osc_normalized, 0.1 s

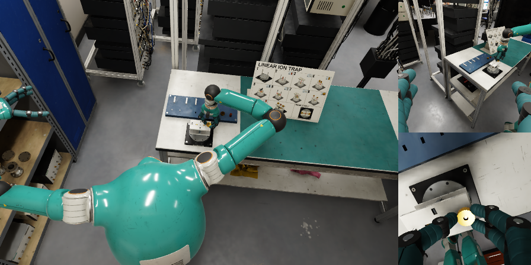R 360 -371 119, 0 -1 -100, -65 -76 1, 16, tips 0 -17 145, 12 16 146, -12 16 146. L 419 318 450, 35 -87 -34, -92 -38 2, 126, tips 0 75 145, 12 -74 147, -12 -74 147. Base. Camera -393 -2 1272, 51 -22 -83, -32 -95 5

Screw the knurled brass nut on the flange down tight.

[0.000, -0.003, 0.000, -0.005, -0.004, -0.328, 0.98, 0.000, 0.000, 0.000, 0.000, 0.000, 0.000, 0.000, 0.000, 0.000, 0.000, 0.000, 0.000, 0.000, 0.000, 0.000, -1.00, 0.000, 0.000, 0.000, 0.000, 0.000, 0.000, 0.000, 0.000, 0.000, 0.000, 0.000, 0.000]
